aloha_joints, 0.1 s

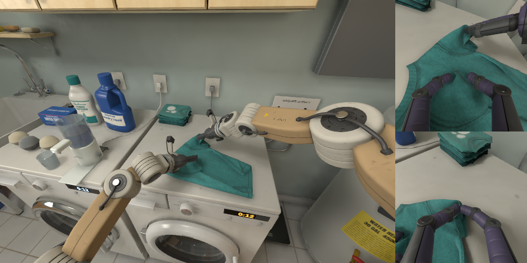R joints 96 4 -124 50 -20 2 -150, 684 -57 57, 64 39 -66, 52 -85 0, 0, tips 0 -9 145, 0 5 144. L joints 33 -1 -26 87 -27 -54 143, 573 6 30, 69 -47 -55, -31 -88 36, 26, tips 0 19 146, 0 -24 148. Torso joints 456. Base. Head -3 36. Camera 114 -5 491, 81 -4 -59, -5 -100 0
[0.577, -0.024, -0.462, 1.516, -0.467, -0.947, 2.488, 0.21, 0.000, 0.019, 0.146, 0.000, -0.024, 0.148, 1.671, 0.064, -2.161, 0.869, -0.347, 0.042, -2.621, 0.00, 0.000, -0.009, 0.145, 0.000, 0.005, 0.144, 0.456, 0.000, 0.000, 0.000, -0.050, 0.621]

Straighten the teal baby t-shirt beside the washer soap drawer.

[0.585, -0.021, -0.391, 1.588, -0.636, -1.019, 2.500, 0.17, 0.000, 0.019, 0.146, 0.000, -0.019, 0.147, 1.671, 0.065, -2.160, 0.870, -0.347, 0.041, -2.621, 0.00, 0.000, 0.007, 0.136, 0.000, -0.016, 0.132, 0.456, 0.000, 0.000, 0.000, -0.050, 0.621]
